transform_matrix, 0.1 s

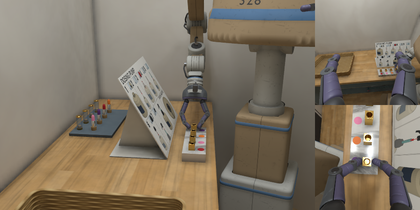R 125 -232 909, 46 16 -88, 33 -95 0, 22, tips 0 -20 145, 0 18 146. L 310 132 1329, 29 -95 -15, -96 -29 -3, 126, tips 0 75 146, 0 -74 147. Base. Camera 1201 169 1354, -85 -43 -30, -45 89 -1
right matrix: 0.828 0.326 0.456 0.125 0.286 -0.945 0.156 -0.232 0.482 0.001 -0.876 0.909; gripper: 0.022; thumb: 0.000 -0.020 0.145; index: 0.000 0.018 0.146
left matrix: 0.010 -0.957 0.289 0.310 -0.150 -0.287 -0.946 0.132 0.989 -0.034 -0.147 1.329; gripper: 0.126; thumb: 0.000 0.075 0.146; index: 0.000 -0.074 0.147
base: 0.000 0.000 0.000

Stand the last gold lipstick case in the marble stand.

right matrix: 0.829 0.324 0.456 0.126 0.284 -0.946 0.156 -0.231 0.482 0.000 -0.876 0.915; gripper: 0.032; thumb: 0.000 -0.024 0.145; index: 0.000 0.023 0.146
left matrix: 0.010 -0.957 0.289 0.310 -0.151 -0.287 -0.946 0.132 0.988 -0.034 -0.148 1.329
